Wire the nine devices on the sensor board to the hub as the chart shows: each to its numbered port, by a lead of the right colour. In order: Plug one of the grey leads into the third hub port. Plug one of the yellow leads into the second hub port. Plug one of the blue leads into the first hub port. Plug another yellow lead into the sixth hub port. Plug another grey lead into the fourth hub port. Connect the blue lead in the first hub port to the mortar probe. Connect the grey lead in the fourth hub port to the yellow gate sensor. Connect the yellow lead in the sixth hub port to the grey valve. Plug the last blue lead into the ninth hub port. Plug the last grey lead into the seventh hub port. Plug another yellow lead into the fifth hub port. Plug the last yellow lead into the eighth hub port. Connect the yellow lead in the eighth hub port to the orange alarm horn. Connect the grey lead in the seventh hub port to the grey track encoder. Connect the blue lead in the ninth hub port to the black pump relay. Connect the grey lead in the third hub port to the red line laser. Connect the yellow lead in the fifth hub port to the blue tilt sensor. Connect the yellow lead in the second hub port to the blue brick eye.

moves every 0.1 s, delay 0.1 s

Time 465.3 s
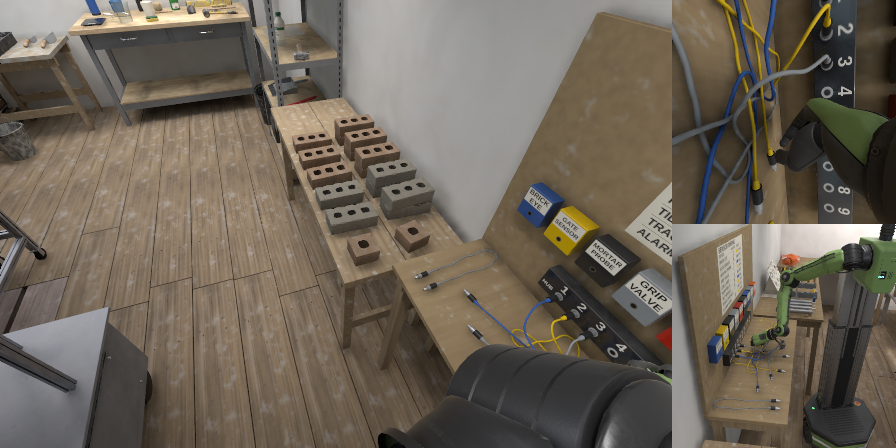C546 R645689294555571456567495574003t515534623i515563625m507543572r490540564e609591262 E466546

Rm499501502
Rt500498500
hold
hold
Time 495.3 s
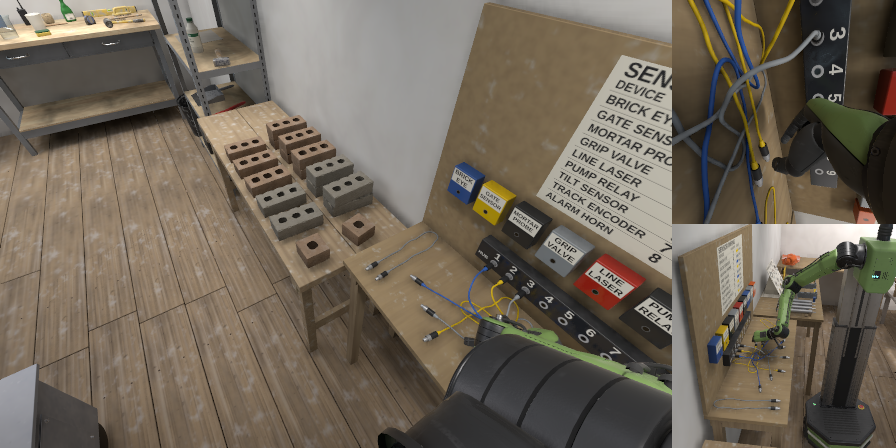C546 R624686316555569453570492571015t515526624i515568626m506544574r490540566e601602271 E466546

hold
hold
hold
hold
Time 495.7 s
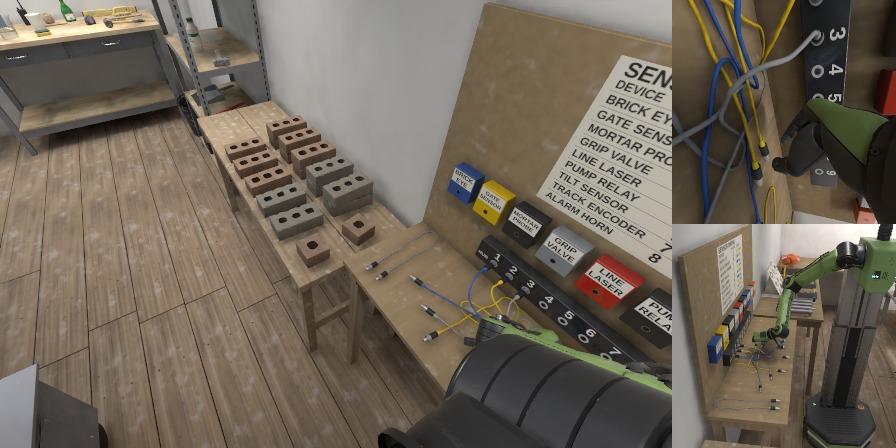C546 R624686316555569453570492571015t515526624i515568626m506544574r490540566e601602271 E466546

R501500500
R505503502500503499500
R510507504499506498500
R512512502498508499500
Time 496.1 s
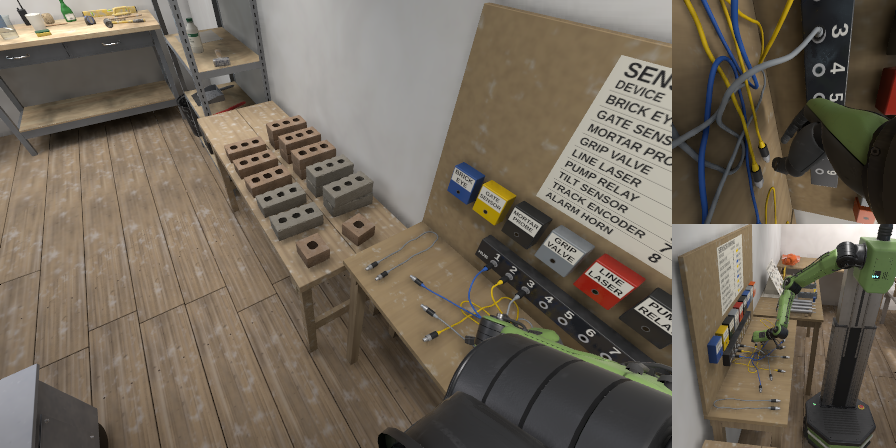C546 R626687317555568452572491569015t515526624i515568626m506544574r490540566e600603272 E466546

R511515499498507500500
R509516496499505501500
R507515494500503502500
R505513494500502502500
